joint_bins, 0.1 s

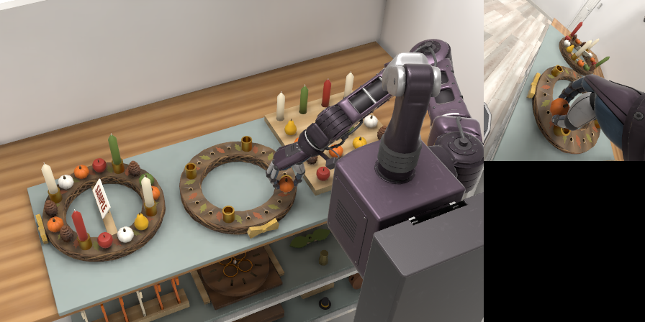R joints 91 32 -109 132 -128 47 -134, 351 42 979, 0 0 -100, 37 93 0, 29, tips 13 18 104, 20 60 105, 6 60 105, -8 36 47, -18 35 43. Torso joints 719. Base. Camera -514 516 2074, 64 -27 -72, -40 -92 -1

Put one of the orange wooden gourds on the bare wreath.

125 119 128 122 128 127 126 45 128 128 128 128 128 128 128 128 128 128 128 128 128 128 128 128 128 128 128
